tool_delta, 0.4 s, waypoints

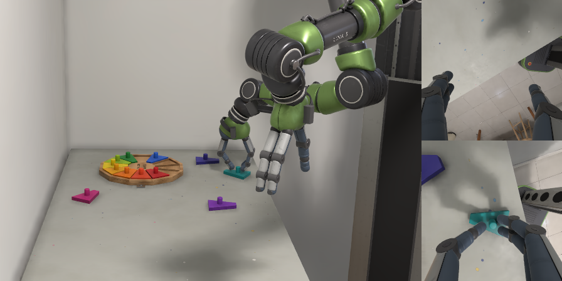R 101 645 1996, 12 99 9, 98 -10 -15, 18, tips 0 -18 146, 12 17 146, -12 17 147. L 151 404 1202, 0 100 0, 56 0 83, 126, tips 0 75 145, 12 -74 147, -12 -74 147. Base. Camera 680, 1 28 96, 100 -3 0

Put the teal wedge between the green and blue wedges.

R499499507500500499486t500508500i500493500m500493500 L501500500 B500500500
